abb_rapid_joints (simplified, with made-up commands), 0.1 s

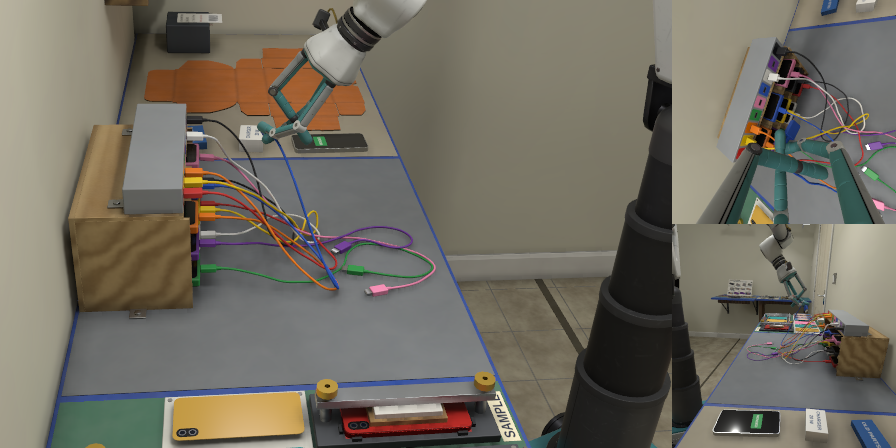R joints 89 51 -98 111 -131 89 98, 581 -285 1072, 48 -38 -79, -66 45 -61, 41, tips 0 53 154, -15 5 187, 6 -10 186. Torso joints 518. Base. Camera 1068 762 1596, -44 -74 -50, -87 48 5
MoveAbsJ [88.7,51.1,-97.8,111.1,-131.2,89.0,98.4], v10, fine, tool0;
g_MoveTo 40.9;
Set_thumb [0.0,53.0,153.8];
Set_index [-15.5,4.7,186.9];
Set_middle [6.0,-9.6,186.0];
Set_torso [517.6];
Set_base [0.0,0.0,0.0];

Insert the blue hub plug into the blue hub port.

MoveAbsJ [89.0,47.2,-96.6,111.1,-129.4,89.7,98.1], v200, fine, tool0;
g_MoveTo 48.0;
Set_index [-24.9,-0.4,180.7];
Set_middle [10.4,-7.1,185.3];
Set_base [0.1,0.0,0.0];
